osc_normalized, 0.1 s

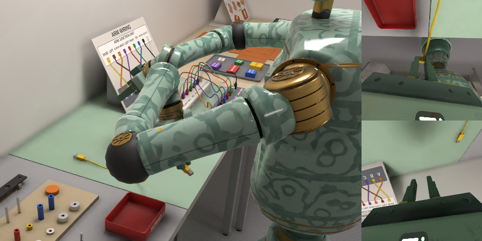R 612 -145 168, 71 -1 -71, 1 100 0, 27. L 311 109 151, -36 8 -93, -23 -97 1, 15. Base. Camera 19 977 729, 30 -84 -45, -93 -37 7

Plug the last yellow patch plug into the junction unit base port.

[0.066, 0.118, -0.059, 0.000, 0.000, 0.000, 0.51, 0.024, 0.066, -0.062, 0.004, -0.005, -0.045, 1.00, 0.000, 0.000, 0.000]
